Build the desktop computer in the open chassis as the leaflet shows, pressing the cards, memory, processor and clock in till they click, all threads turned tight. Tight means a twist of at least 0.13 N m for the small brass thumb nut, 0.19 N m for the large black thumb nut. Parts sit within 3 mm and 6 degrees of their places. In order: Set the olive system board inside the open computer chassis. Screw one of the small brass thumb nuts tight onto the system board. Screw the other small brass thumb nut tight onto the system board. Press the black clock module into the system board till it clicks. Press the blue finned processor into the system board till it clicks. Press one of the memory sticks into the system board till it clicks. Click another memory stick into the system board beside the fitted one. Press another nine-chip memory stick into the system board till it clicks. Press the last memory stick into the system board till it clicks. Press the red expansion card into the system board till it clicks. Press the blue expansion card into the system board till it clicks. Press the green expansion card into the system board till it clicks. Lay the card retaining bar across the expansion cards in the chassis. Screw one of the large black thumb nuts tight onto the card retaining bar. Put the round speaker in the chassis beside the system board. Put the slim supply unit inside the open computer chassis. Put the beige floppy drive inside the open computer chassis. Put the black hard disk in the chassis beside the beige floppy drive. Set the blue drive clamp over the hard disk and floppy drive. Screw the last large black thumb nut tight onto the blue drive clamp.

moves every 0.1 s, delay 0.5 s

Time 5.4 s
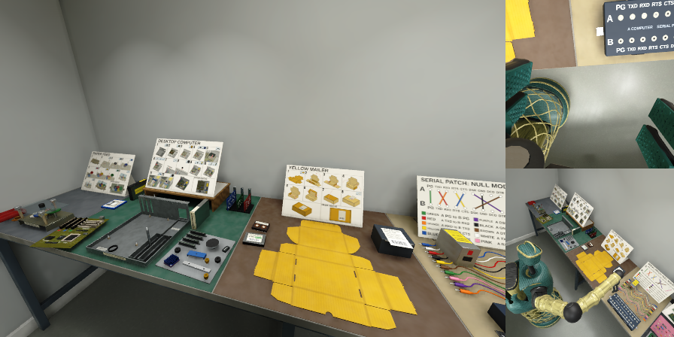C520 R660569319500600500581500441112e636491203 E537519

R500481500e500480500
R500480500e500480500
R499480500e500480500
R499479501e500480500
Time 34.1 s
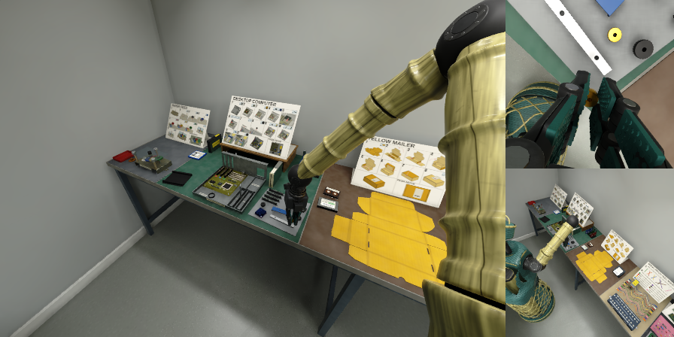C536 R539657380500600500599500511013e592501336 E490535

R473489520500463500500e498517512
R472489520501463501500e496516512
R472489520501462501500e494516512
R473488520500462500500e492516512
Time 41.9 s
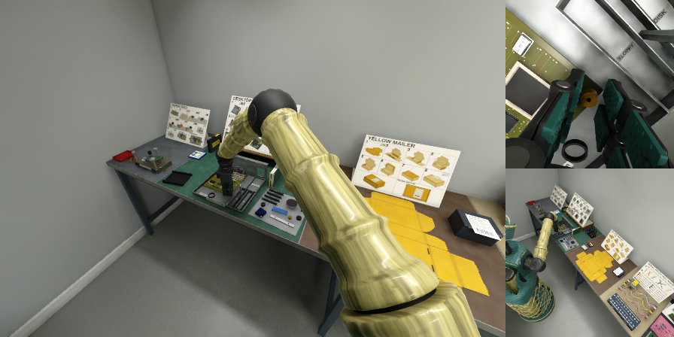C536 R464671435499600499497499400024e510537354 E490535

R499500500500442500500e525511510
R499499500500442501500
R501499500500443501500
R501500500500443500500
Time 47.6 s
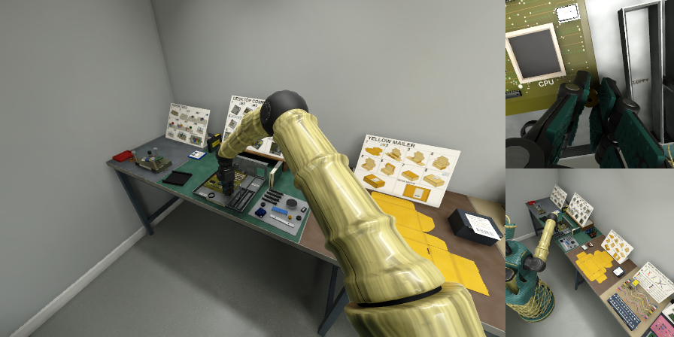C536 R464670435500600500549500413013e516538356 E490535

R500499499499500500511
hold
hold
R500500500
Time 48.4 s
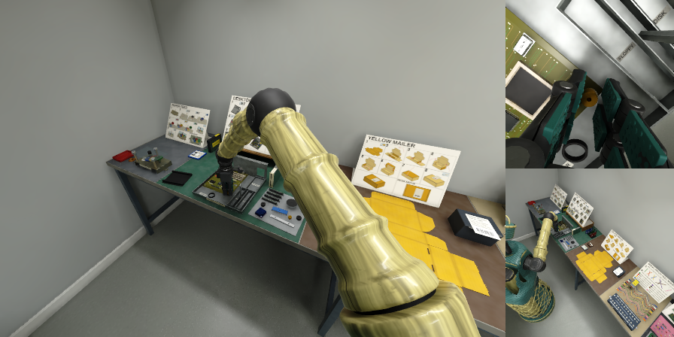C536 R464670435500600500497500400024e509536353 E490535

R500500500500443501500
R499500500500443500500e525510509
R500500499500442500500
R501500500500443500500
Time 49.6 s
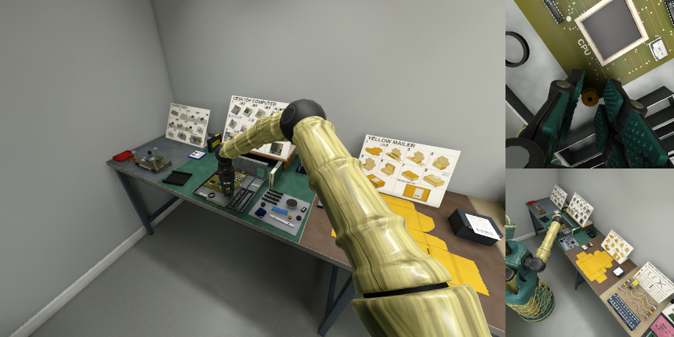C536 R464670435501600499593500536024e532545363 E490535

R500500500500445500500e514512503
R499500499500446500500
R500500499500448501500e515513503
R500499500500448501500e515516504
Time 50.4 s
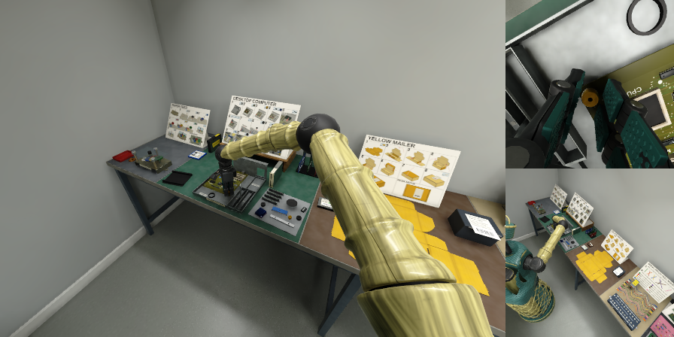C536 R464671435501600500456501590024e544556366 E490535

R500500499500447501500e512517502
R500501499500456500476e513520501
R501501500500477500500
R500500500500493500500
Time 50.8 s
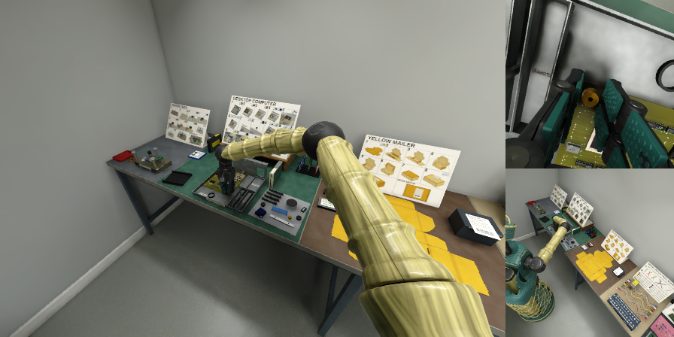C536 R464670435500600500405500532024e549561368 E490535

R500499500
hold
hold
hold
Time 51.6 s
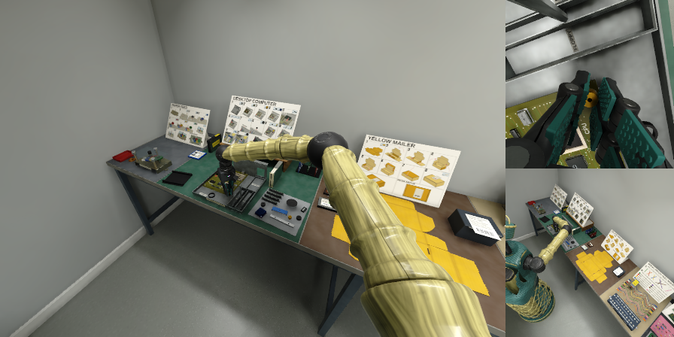C536 R464671435500600500412500453013e554569369 E490535

R500499500500552499500
R500499500500553499500
R500499500500553499500e490488498
R500499500500552499500
R500499500500552499500
R500499500500552499500e489490498
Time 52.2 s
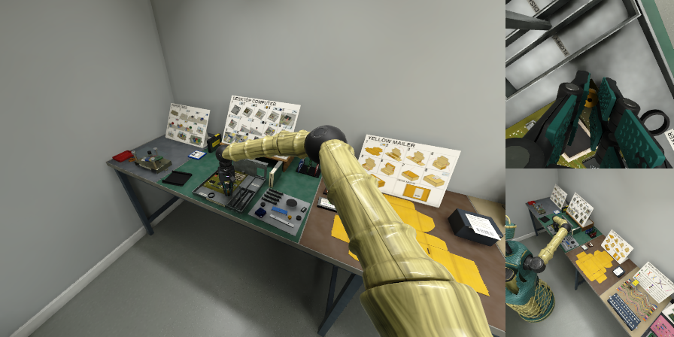C536 R464671435499600500401499484013e551563368 E490535

R500499500500553499500
R500499500499554499500
R500499500499554499500e486490497
R500499499499554499500
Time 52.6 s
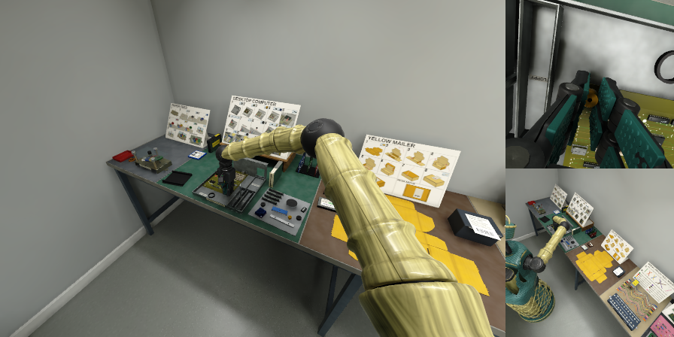C536 R464671435499600500419499559013e547558367 E490535

R500499499500555499500
R500499499499555499500
R500499499499555499500e486490495
R500499499499555499500
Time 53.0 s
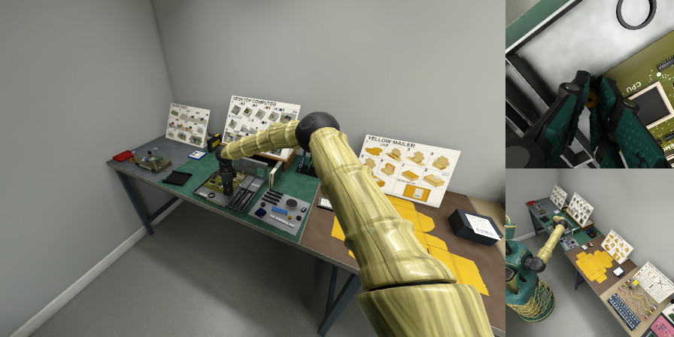C536 R464671435500600500486500599013e542553366 E490535

R500499499499557500500
R500499499499558499500
R500499499499558499500e480490493
R500499499500557499500
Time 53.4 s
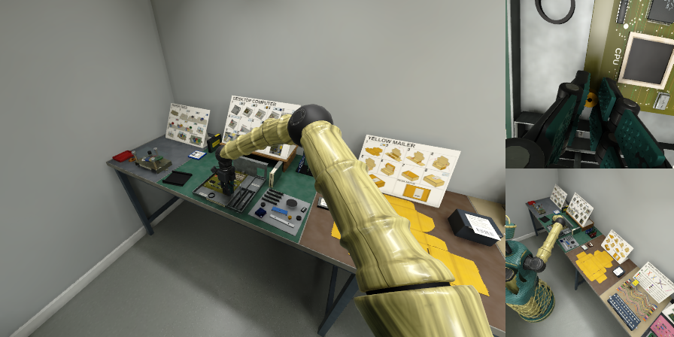C536 R464671435500600500564500577013e535548364 E490535

R500499499500557499500
R500499499499558499500e478492491
R499499499499557499500
R500499499499557500500
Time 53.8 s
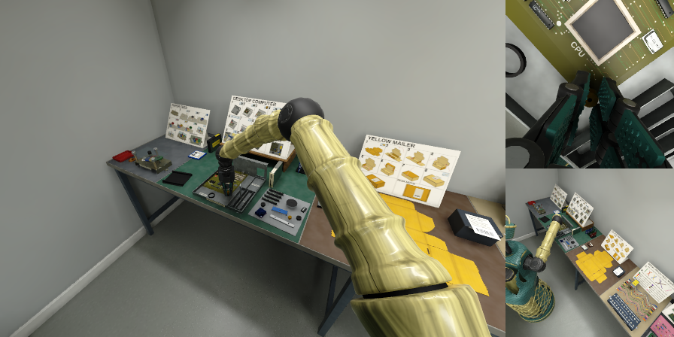C536 R464671435500600499600500503013e527543361 E490535

R500499499500555499500
R499499499500536499500
hold
R500499499500502500500
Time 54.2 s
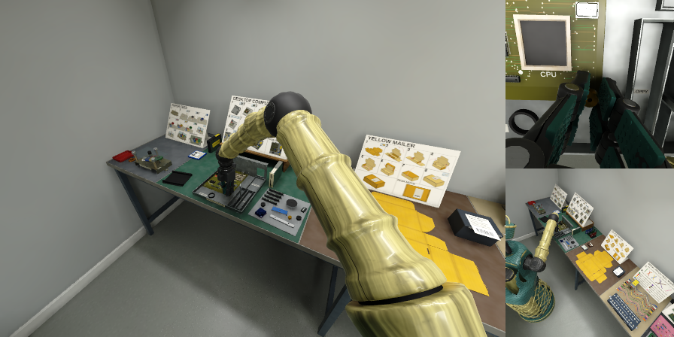C536 R464671435499600499566500425013e519539358 E490535

hold
R500499499500500500511
hold
hold
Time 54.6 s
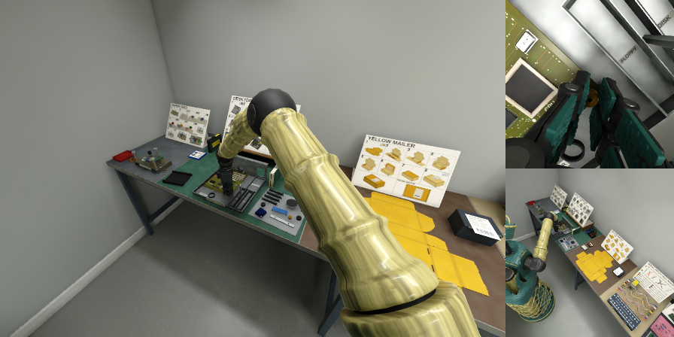C536 R464671435499600500499500400013e509536353 E490535

hold
R500500500499497500500e504502502
R500500500500478500500e513504507
R500500500500456500500
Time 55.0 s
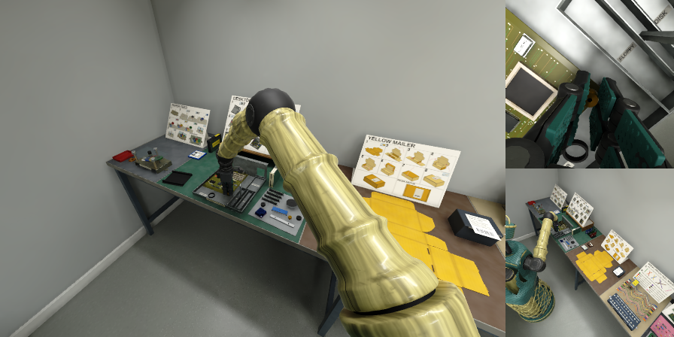C536 R464671435499600500497500400015e509536353 E490535

R500500500500445500500
R500499500500442500500
R500499500500442500500e526509510
R500500500500443501500
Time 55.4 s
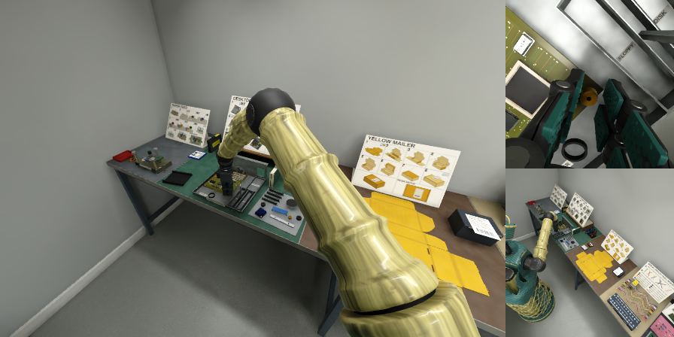C536 R464670435499600499499499400024e509536353 E490535

R501500500500443501500
R500499500500443500500
R499500500500443500500e520512507
R499500500500443500500
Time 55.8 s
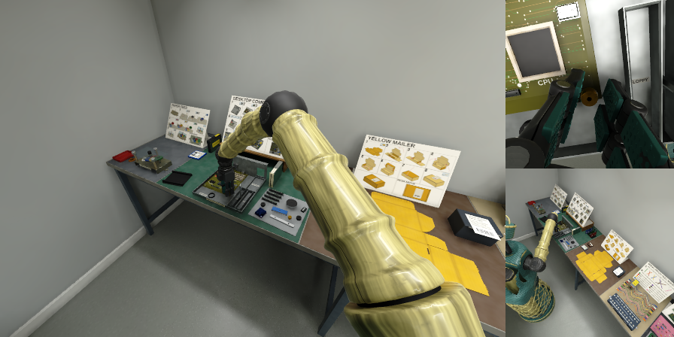C536 R464671435500600499568499426024e518539357 E490535

R501500501500443501500
R501500499500444501500e519512506
R499500499500446500500
R499500500501446500500e515513505
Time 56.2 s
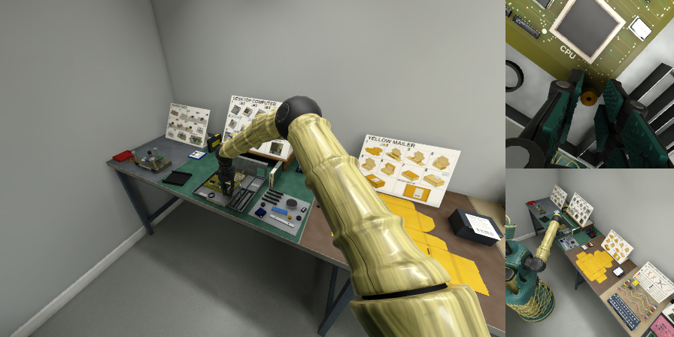C536 R464670435500600499600500504024e527543361 E490535

R499500500500445500500
R501500500500445500500
R500500499500446501500e513512504
R500500499500447501500
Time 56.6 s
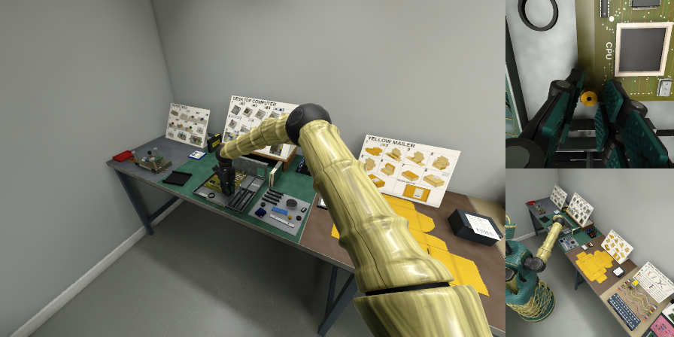C536 R464671435500600499562500578024e536548364 E490535

R500500500500448500500e514515503
R500500500500448500500e515517503
R500500500500448500500
R500499500500448500500e509512502
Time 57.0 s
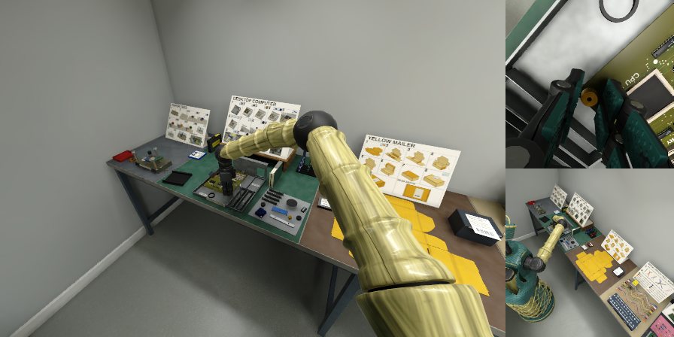C536 R464670435501600500485500599024e541553366 E490535

R500500499500448500500
R499500500500448501500e510515502
R499500499500449501476e515522502
R501501500500465500500
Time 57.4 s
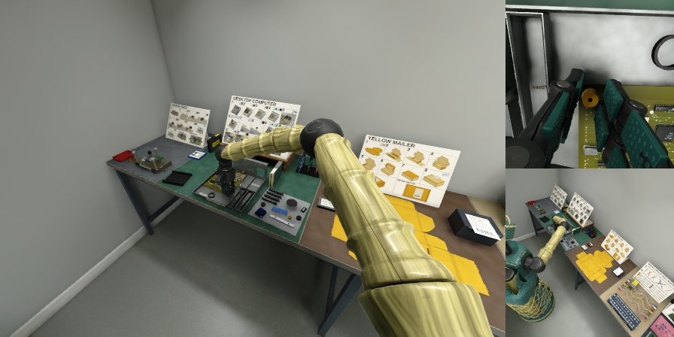C536 R464671435500600500419500558024e548560367 E490535

hold
R500500500500498500500
hold
hold
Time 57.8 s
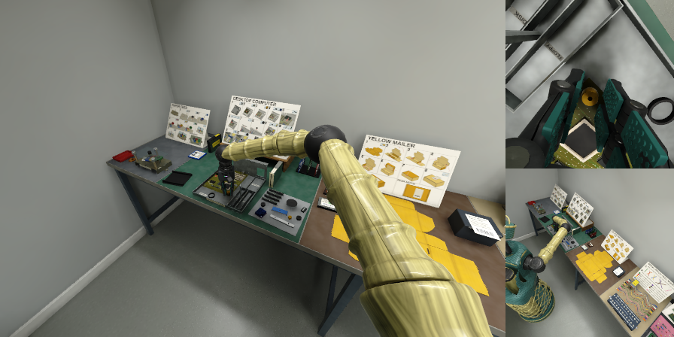C536 R464670435500600500401500483024e551565368 E490535

R500500499500522500500e489480498
R500500499500544500500
R500500500500552499500
R500500500500553499500
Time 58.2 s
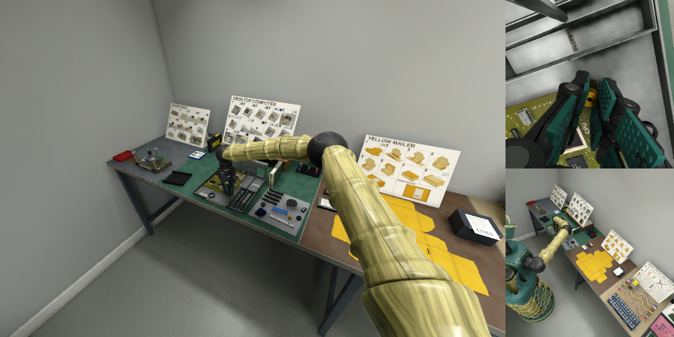C536 R464671435500600500411500453013e554569369 E490535

R500500500500553499500e488487498
R500499500500553499500
R500499500500552499500e490490498
R500499500499552499500
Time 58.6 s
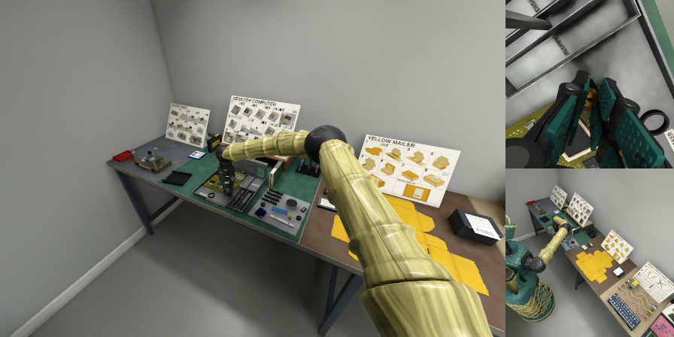C536 R464670435499600500401499484013e551563368 E490535

R500499500499553499500
R500499500500554499500e486488497
R500499499500554499500
R500499499499554499500
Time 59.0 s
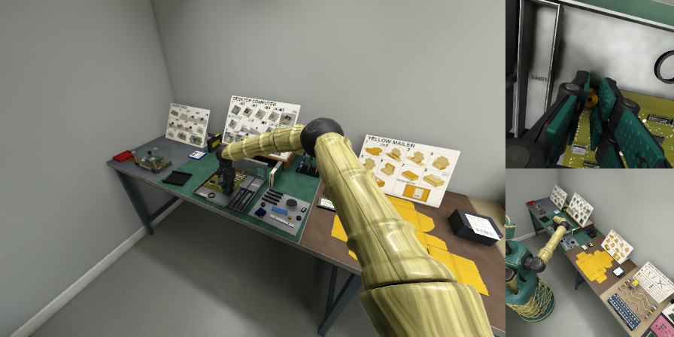C536 R464671435499600500419499559013e546557367 E490535

R500499499499555499500e485490496
R500499499499555499500
R500499499499555499500
R500500499499556499500
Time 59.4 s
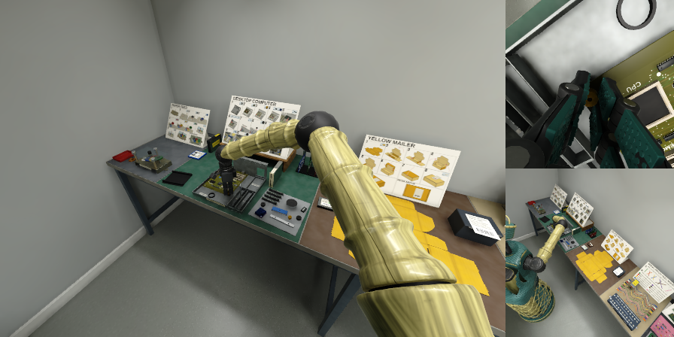C536 R464671435500600500486500599013e542553366 E490535

R500500499500557499500e481489494
R500500499500557499500
R500500499499557500500
R500500499499557500500e479491493
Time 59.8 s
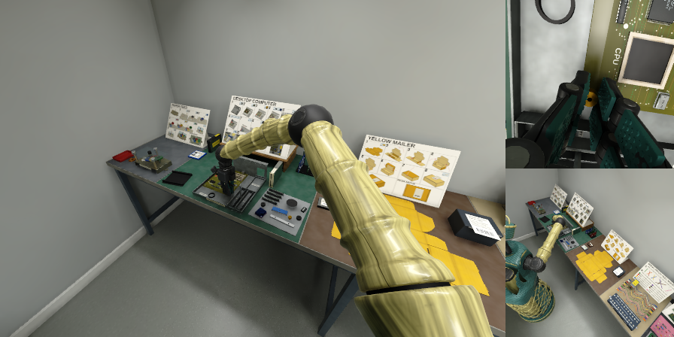C536 R464671435500600500564500577013e535548364 E490535

R499500499499557499500
R499500499499558499500e477493491
R499500499499558499500
R500500499499557499500
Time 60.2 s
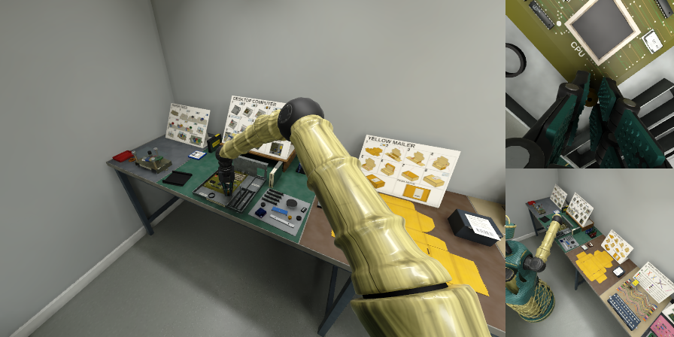C536 R464671435500600500600500503013e527543361 E490535

R500500499499554499500
R499500499499536499500
hold
R500499499500502500500
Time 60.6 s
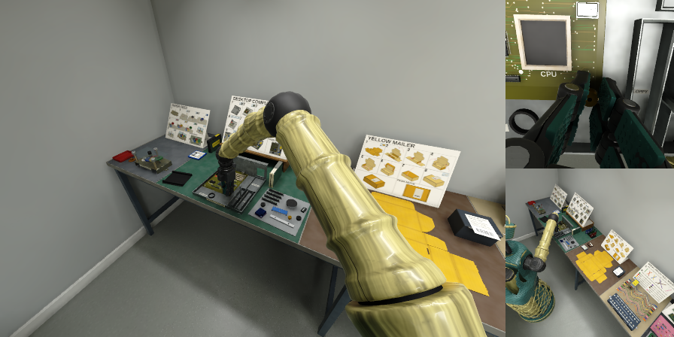C536 R464671435499600500567500425013e518539357 E490535

hold
hold
R499499499500499500511
hold
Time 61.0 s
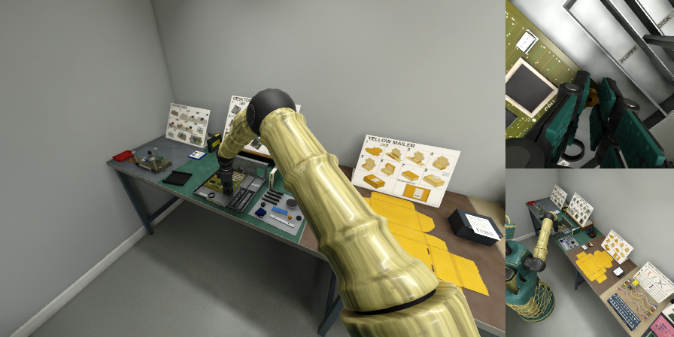C536 R464671435499600500499500400013e509536353 E490535

hold
R500500500500500500500
R501501500500498500500e504502503
R501500500500478500500e513503506
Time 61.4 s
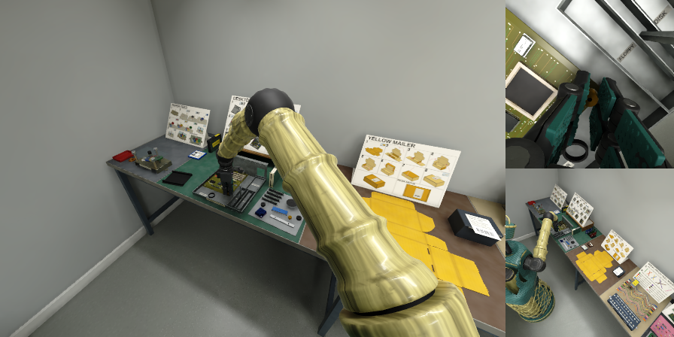C536 R464671435499600500497500400013e508536353 E490535

R500499500500455500500
R500499500500445500500
R500500500500443500500e525507510
R500500500500443500500
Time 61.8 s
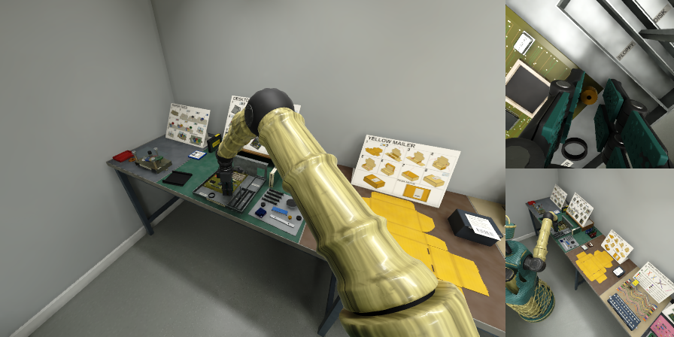C536 R464670435499600500497500400024e508536353 E490535

R500500500500443500500
R500500500500443501500e524510509
R500499500500443501500
R500500500500442500500
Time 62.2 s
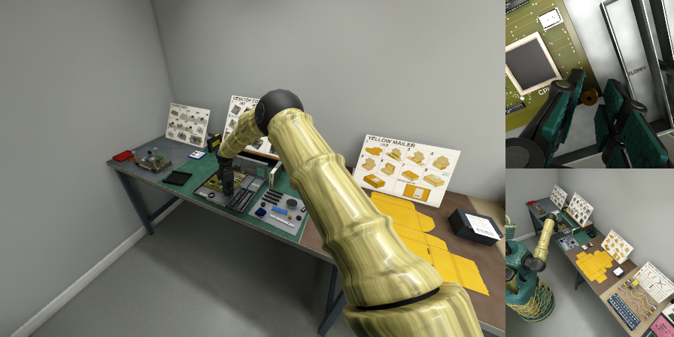C536 R464670435500600499550499413024e515538356 E490535

R499500499500442500500e520513507
R499499500500444500500
R501500500500445500500
R500500500500445501500e517512505
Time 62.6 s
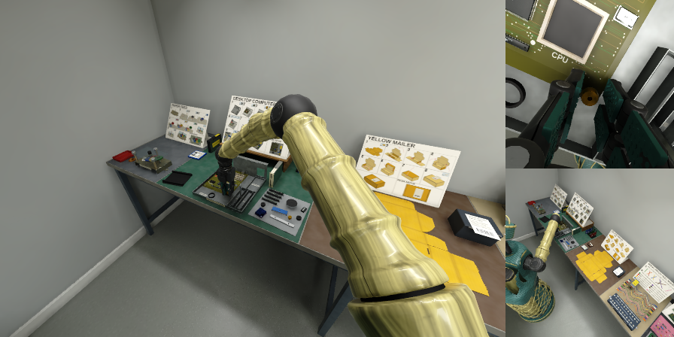C536 R464671435500600499598500482024e525542360 E490535

R500500500500446501500
R500500500500446500500e515513504
R500500500500445500500
R499500499500446500500
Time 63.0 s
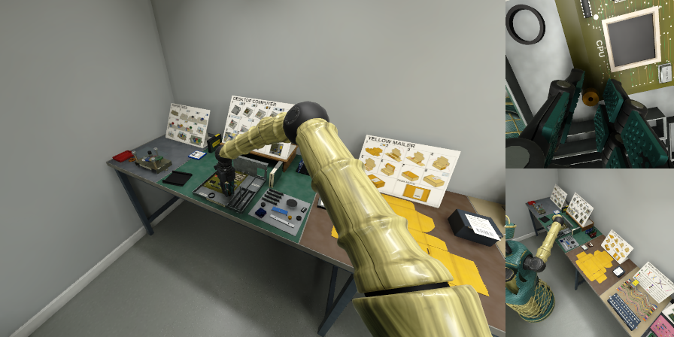C536 R464671435501600499577500563024e534547363 E490535

R500500499500447500500e513512503
R500500500500447501500e516516504
R500500500500448501500e515517504
R500500500500448500500
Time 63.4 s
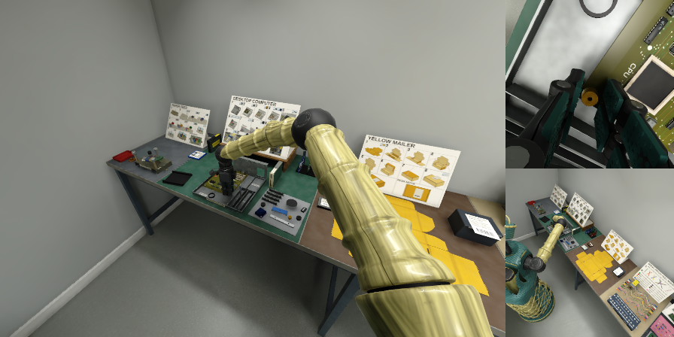C536 R464670435501600500506500600024e540552365 E490535

R499500499501448500500e510512502
R499500499500448500500
R500500500500448501500e510514502
R500500500500449501476e515521502
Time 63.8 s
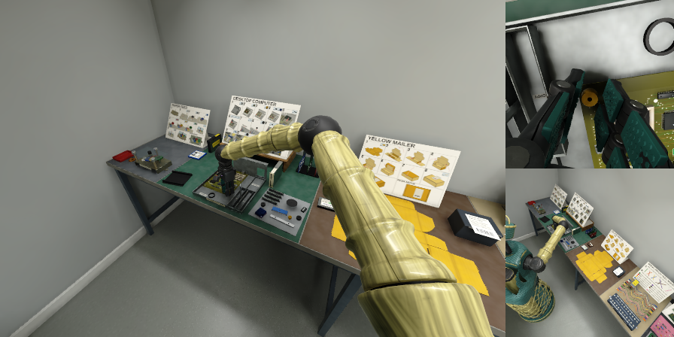C536 R464670435500600500431500573024e546558367 E490535

R501501500500465500500
R500500500
R499499500500498500500
hold
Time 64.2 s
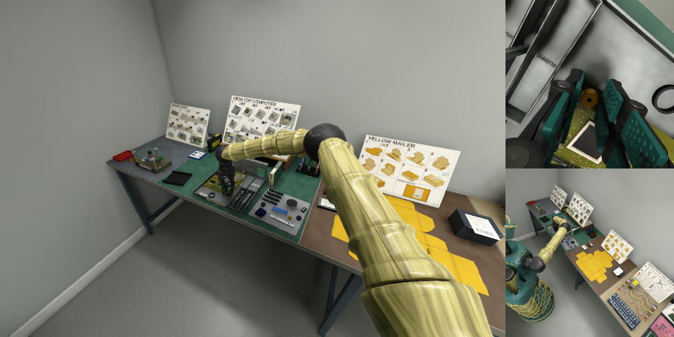C536 R464671435500600500400500503024e550563368 E490535

hold
R500499500
R500499500500502500500
R499499499500518500500e492484498
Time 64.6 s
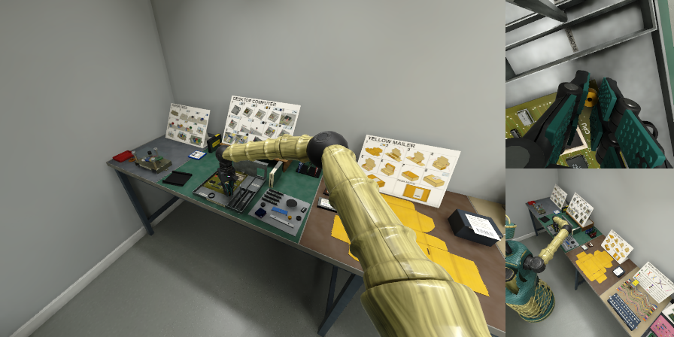C536 R464671435500600500411500454013e554569368 E490535

R500499500500538500500e485474497
R500499500500549499500
R500499500500552499500e491487498
R500499500500553499500
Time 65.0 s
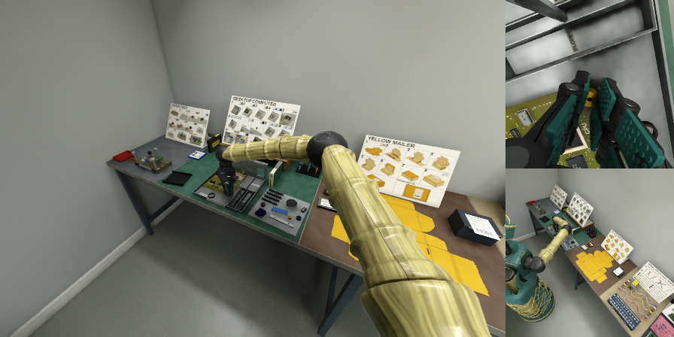C536 R464671435499600500411499454013e554569368 E490535

R500499500500552499500
R500499500500552499500e490490498
R500499500500552499500
R500499500500553499500
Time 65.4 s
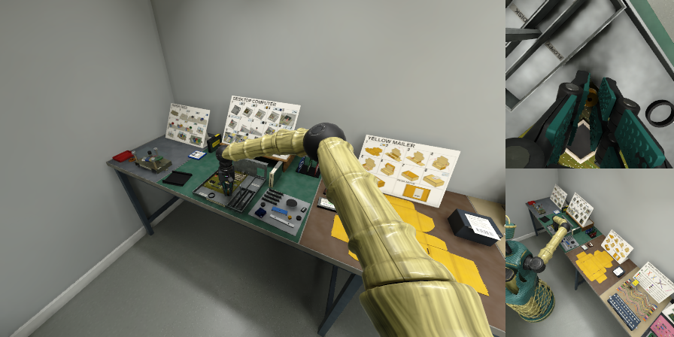C536 R464671436499600500400499500013e549561368 E490535

R500499500499554499500e486490497
R500499500499554499500
R500499499499555500500
R500499499500555500500e487488496
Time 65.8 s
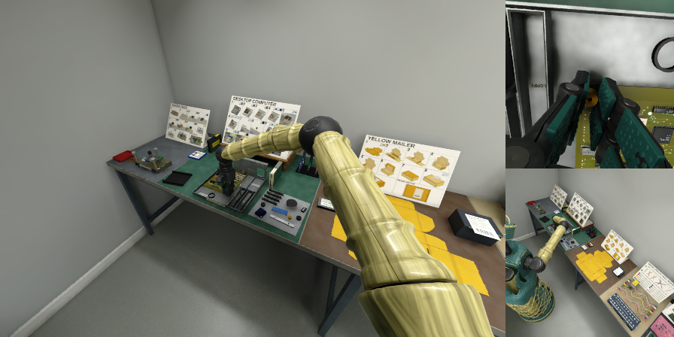C536 R464671435500600500429500571013e546557367 E490535

R500499499500554499500
R500499499499555499500
R499499499499556499500
R499499499499556499500e482490494
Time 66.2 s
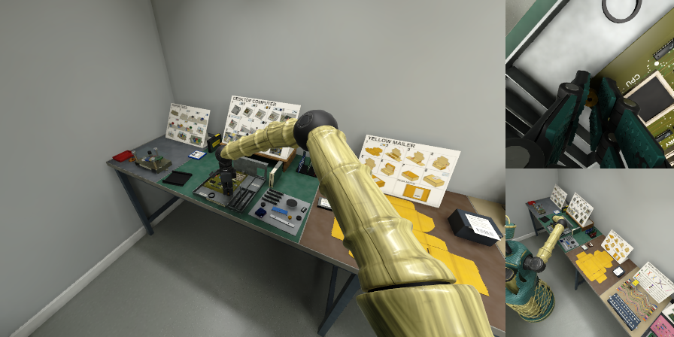C536 R464671435500600500502500600013e540551365 E490535

R500499499499557499500
R500499499499558500500
R500499499499557499500e479491492
R499499499499557499500
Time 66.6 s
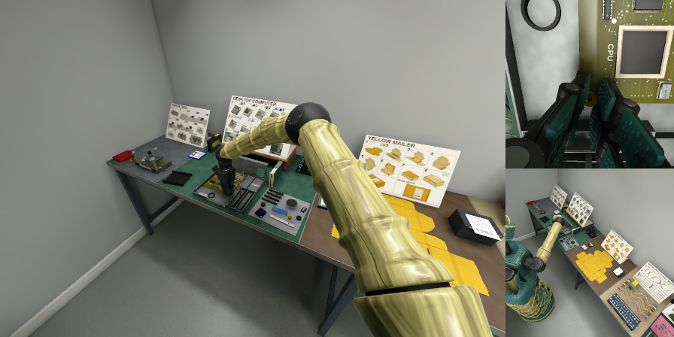C536 R464671435500600500575500566013e533546363 E490535

R499499499500557499500
R499499499500558499500e476493491
R499499499499558499500
R499499499499557500500
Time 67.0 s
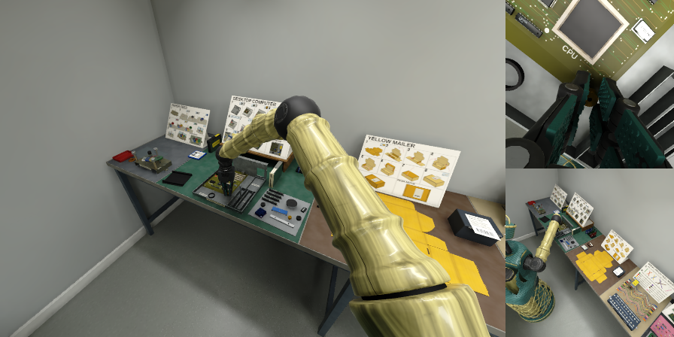C536 R464671435499600499599500485013e525541360 E490535

R499499499500541500500
R499499499500518499500
hold
hold
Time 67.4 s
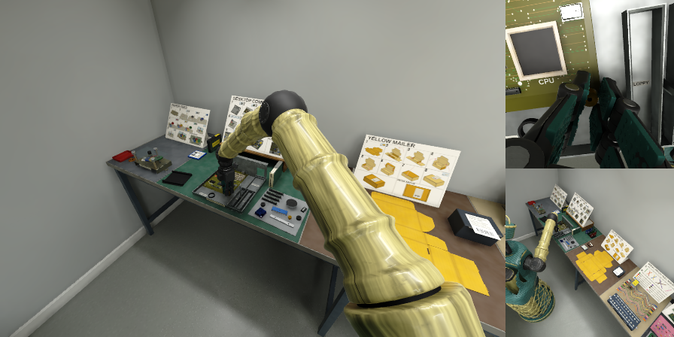C536 R464671435499600500553500415013e515538356 E490535

R499499499500501500511
hold
hold
hold
